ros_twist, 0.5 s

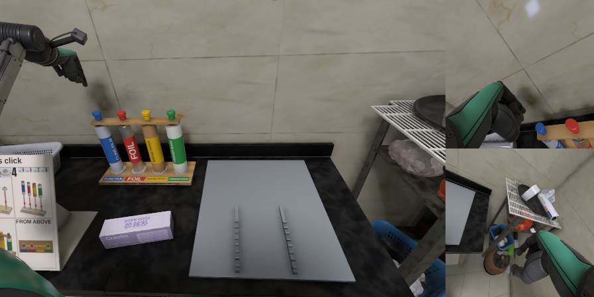R 395 -301 1131, 0 0 -100, 99 -14 0, 11, tips 14 28 124, 15 65 125, 7 44 74, -10 41 66, -22 39 60. L 535 713 1165, 31 15 -94, -70 -63 -33, 0, tips 21 -44 80, 17 -47 124, 6 -44 74, -10 -40 66, -22 -39 60. Base. Head 25 30. Camera 118 39 1360, 74 37 -56, 43 -90 -3

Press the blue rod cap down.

right_twist: {linear: {x: 0.000, y: 0.000, z: -0.001}, angular: {x: 0.00, y: 0.00, z: 0.00}}
right_gripper: {position: 0.011}
right_thumb: {thumb_x: 0.000, thumb_y: 0.000, thumb_z: 0.000}
right_index: {index_x: 0.000, index_y: 0.000, index_z: 0.000}
right_middle: {middle_x: 0.000, middle_y: 0.000, middle_z: 0.000}
right_ring: {ring_x: 0.000, ring_y: 0.000, ring_z: 0.000}
right_little: {little_x: 0.000, little_y: 0.000, little_z: 0.000}
left_twist: {linear: {x: -0.001, y: 0.002, z: -0.122}, angular: {x: 0.00, y: 0.00, z: 0.00}}
left_gripper: {position: 0.000}
left_thumb: {thumb_x: 0.000, thumb_y: 0.000, thumb_z: 0.000}
left_index: {index_x: 0.000, index_y: 0.000, index_z: 0.000}
left_middle: {middle_x: 0.000, middle_y: 0.000, middle_z: 0.000}
left_ring: {ring_x: 0.000, ring_y: 0.000, ring_z: 0.000}
left_little: {little_x: 0.000, little_y: 0.000, little_z: 0.000}
cmd_vel: {linear: {x: 0.000, y: 0.000}, angular: {z: 0.000}}
head: {pan: 0.00, tilt: 0.00}
